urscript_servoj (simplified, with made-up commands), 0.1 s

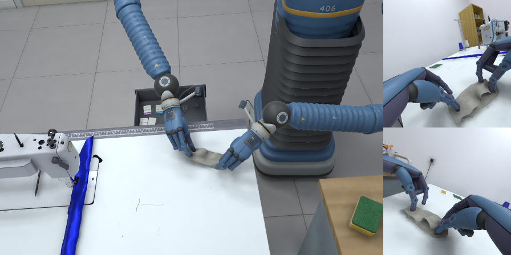R joints 52 95 -66 121 4 -13 109, 637 -510 128, 44 39 -81, 90 -14 42, 4, tips 19 28 145, 15 61 142, 7 35 80, -9 31 71. L joints 67 1 -71 91 23 -51 69, 690 -413 131, 6 -58 -81, -85 40 -35, 10, tips 15 -22 144, 15 -61 142, 6 -33 80, -9 -31 70. Torso joints 231. Camera 1383 -430 1148, -64 -6 -77, -3 100 -5
right: servoj([0.9102, 1.6626, -1.1437, 2.1127, 0.0759, -0.2297, 1.8946])
right: rq_move(245)
right: set_thumb([0.019, 0.028, 0.145])
right: set_index([0.015, 0.061, 0.142])
right: set_middle([0.007, 0.035, 0.080])
right: set_ring([-0.009, 0.031, 0.071])
left: servoj([1.1764, 0.0092, -1.2466, 1.5894, 0.4045, -0.8816, 1.2040])
left: rq_move(233)
left: set_thumb([0.015, -0.022, 0.144])
left: set_index([0.015, -0.061, 0.142])
left: set_middle([0.006, -0.033, 0.080])
left: set_ring([-0.009, -0.031, 0.070])
set_torso([0.231])

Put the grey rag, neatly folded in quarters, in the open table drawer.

right: servoj([0.9324, 1.6713, -1.1839, 2.0924, 0.0006, -0.2025, 1.9562])
right: rq_move(218)
right: set_thumb([0.006, 0.013, 0.143])
right: set_middle([0.007, 0.035, 0.081])
left: servoj([1.1738, 0.0071, -1.2499, 1.5828, 0.3977, -0.8767, 1.2021])
left: rq_move(218)
left: set_thumb([0.008, -0.014, 0.143])
left: set_middle([0.007, -0.034, 0.081])
set_torso([0.230])
